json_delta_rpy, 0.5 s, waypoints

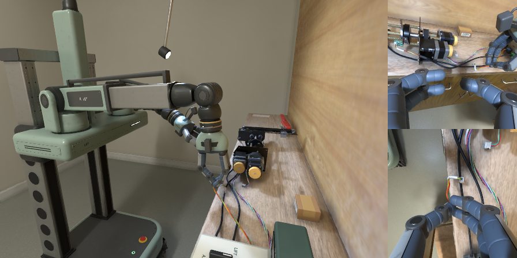R 697 -307 916, 10 -3 -99, 99 -4 10, 0, tips 0 -3 145, 12 4 145, -12 5 147. L 629 -149 959, 81 -29 -50, -22 -95 21, 20, tips 0 19 129, 12 -18 131, -12 -18 131. Camera 813 -854 1224, -30 92 -27, 95 31 0

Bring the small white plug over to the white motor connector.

{"right": {"position": {"x": -25.9, "y": -16.1, "z": -3.0}, "rotation": {"roll": 0.0, "pitch": -0.1, "yaw": 0.0}, "thumb": {"thumb_x": 0.0, "thumb_y": 22.7, "thumb_z": -14.3}, "index": {"index_x": 0.0, "index_y": -13.8, "index_z": -6.9}, "middle": {"middle_x": 0.0, "middle_y": -19.5, "middle_z": -10.5}}, "left": {"position": {"x": 0.1, "y": -0.1, "z": -0.1}, "thumb": {"thumb_x": 0.0, "thumb_y": -0.1, "thumb_z": 0.0}, "index": {"index_x": 0.0, "index_y": -0.5, "index_z": -0.1}, "middle": {"middle_x": 0.0, "middle_y": -0.5, "middle_z": 0.0}}}
